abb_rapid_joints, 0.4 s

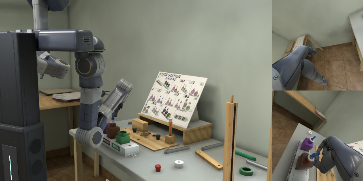R joints 86 0 -77 122 39 -88 -43, 402 -121 162, 15 16 -97, 69 69 23, 0, tips 18 34 107, 19 55 108, 6 43 69, -10 41 61, -21 40 55. L joints 3 80 61 78 -37 -102 -63, 543 458 328, 0 0 -100, -100 0 0, 96, tips 15 12 123, 21 -106 124, 4 -106 125, -13 -107 122, -28 -104 102. Torso joints 641. Base. Camera -936 -930 564, 88 44 -17, 45 -89 0
T_ROB_R: MoveAbsJ [85.5,0.0,-76.7,122.4,38.5,-88.0,-42.9], vmax, fine, tool0;
T_ROB_R: g_MoveTo 0.3;
T_ROB_R: Set_thumb [17.7,34.0,106.5];
T_ROB_R: Set_index [18.6,55.1,108.1];
T_ROB_R: Set_middle [6.4,43.4,68.5];
T_ROB_R: Set_ring [-9.7,40.7,60.8];
T_ROB_R: Set_little [-21.5,40.1,55.1];
T_ROB_L: MoveAbsJ [3.2,80.4,61.0,78.0,-36.7,-101.7,-62.7], vmax, fine, tool0;
T_ROB_L: g_MoveTo 96.0;
T_ROB_L: Set_thumb [15.1,12.0,123.1];
T_ROB_L: Set_index [21.1,-105.7,124.2];
T_ROB_L: Set_middle [4.0,-106.2,125.3];
T_ROB_L: Set_ring [-12.5,-106.9,121.5];
T_ROB_L: Set_little [-28.1,-104.4,102.2];
Set_torso [641.0];
Set_base [0.0,0.0,0.0];

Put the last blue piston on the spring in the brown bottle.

T_ROB_R: MoveAbsJ [85.1,0.9,-76.9,122.1,38.7,-87.7,-42.5], vmax, fine, tool0;
T_ROB_R: Set_thumb [18.1,36.7,105.5];
T_ROB_R: Set_index [19.2,52.3,106.5];
T_ROB_R: Set_middle [6.4,43.4,68.4];
T_ROB_R: Set_ring [-9.7,40.8,61.5];
T_ROB_R: Set_little [-21.2,40.2,55.0];
Set_base [0.1,-0.1,0.0];
